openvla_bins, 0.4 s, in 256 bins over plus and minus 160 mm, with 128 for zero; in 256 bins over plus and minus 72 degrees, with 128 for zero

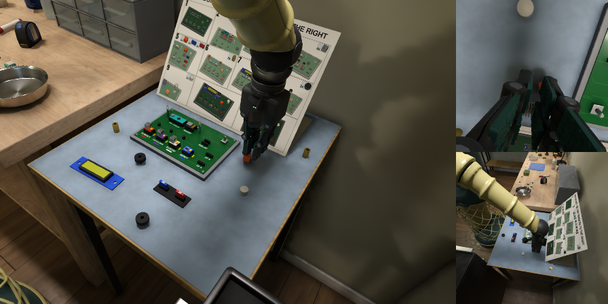R 62 -13 646, -8 72 69, -80 -46 39, 11. Base. Camera 494, 9 -71 -70

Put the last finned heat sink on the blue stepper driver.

73 123 126 135 70 72 1 128 128 128
